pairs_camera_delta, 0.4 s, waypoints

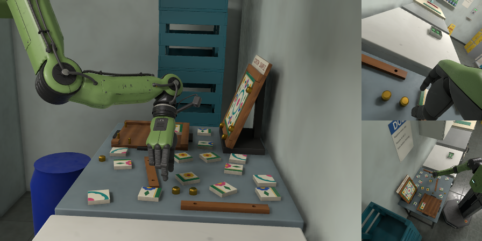R -33 130 943, 7 96 26, -23 27 -94, 24, tips 15 20 125, 15 74 126, 6 44 74, -10 40 66. Base. Camera 1283, 3 -96 -27

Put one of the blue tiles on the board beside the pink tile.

position x=+0 y=+0 z=+0 grip=+17 thumb thumb_x=+0 thumb_y=-12 thumb_z=+0 index index_x=+0 index_y=+11 index_z=+0 middle middle_x=+0 middle_y=+0 middle_z=+0 ring ring_x=+0 ring_y=+0 ring_z=+0 | base forward=+0 left=+0 turn_left=+0.0
